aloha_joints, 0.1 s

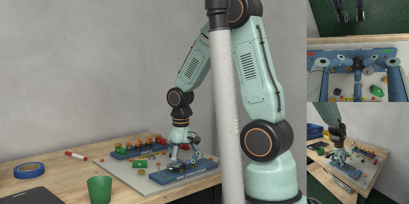R joints -13 2 138 -3 32 -42, 280 64 54, -1 0 -100, 54 84 0, 25, tips 0 -21 132, 18 10 132, -17 10 132. Torso joints 271. Base. Camera -599 803 509, 80 -57 -19, -58 -81 -2
[-0.218, 0.030, 2.417, -0.059, 0.562, -0.728, 0.18, 0.000, -0.021, 0.132, 0.018, 0.010, 0.132, -0.017, 0.010, 0.132, 0.271, 0.000, 0.000, 0.000]

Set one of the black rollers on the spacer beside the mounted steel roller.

[-0.218, 0.044, 2.421, -0.061, 0.545, -0.727, 0.08, 0.000, -0.011, 0.126, 0.004, 0.003, 0.122, -0.005, 0.001, 0.123, 0.271, 0.000, 0.000, 0.000]
